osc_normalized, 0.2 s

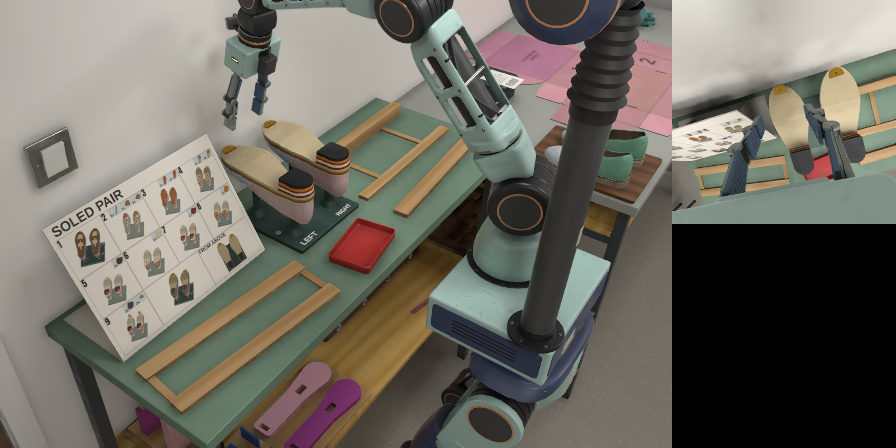R 645 16 277, 25 0 -97, -3 -100 0, 70. Base. Camera -278 934 1006, 47 -63 -62, -80 -60 0

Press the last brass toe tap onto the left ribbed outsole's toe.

[-0.100, 0.000, 0.073, 0.000, 0.000, 0.000, -0.01, 0.000, 0.000, 0.000]
